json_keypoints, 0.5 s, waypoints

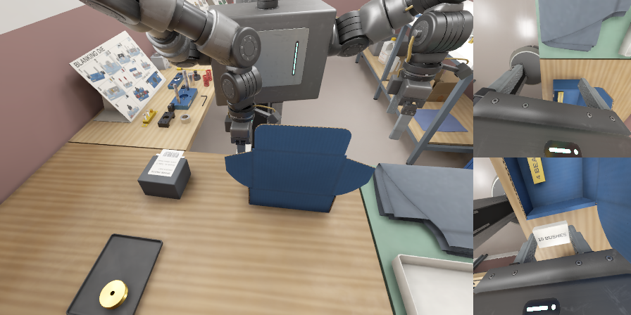R 333 -98 127, 0 -1 -100, 98 -20 0, 60. L 358 292 214, 1 0 -100, 91 -42 1, 110. Base. Camera 827 -120 578, -72 0 -69, 5 100 -5
{"right": {"points": [333.0, -97.0, 246.7, 293.8, -89.8, 126.7, 372.4, -105.7, 126.8]}, "left": {"points": [357.0, 292.0, 334.2, 416.6, 264.0, 214.7, 298.9, 319.3, 213.8]}, "base": [0.0, 0.0, 0.000]}

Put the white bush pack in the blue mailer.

{"right": {"points": [365.2, -39.4, 226.3, 328.2, -31.2, 106.4, 401.6, -46.9, 106.2]}, "left": {"points": [358.7, 289.9, 334.0, 418.1, 262.1, 214.4, 300.5, 317.3, 213.7]}}
